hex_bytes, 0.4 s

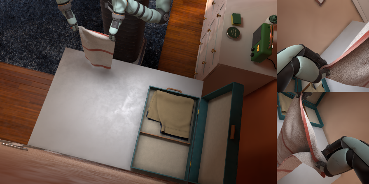R -274 1070 718, 0 100 -1, 40 -1 -92, 0, tips 13 37 102, 18 49 105, 3 46 104. L -66 1071 664, -2 100 -9, 26 9 96, 0, tips 13 -38 103, 18 -47 106, 3 -43 104. Base. Camera 1495, 6 95 31, 100 -7 0

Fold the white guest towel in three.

8437D38528248016CFFFF8008008008008008008008008007EA83284B7FF801821FFF800800800800800800800800800800800800
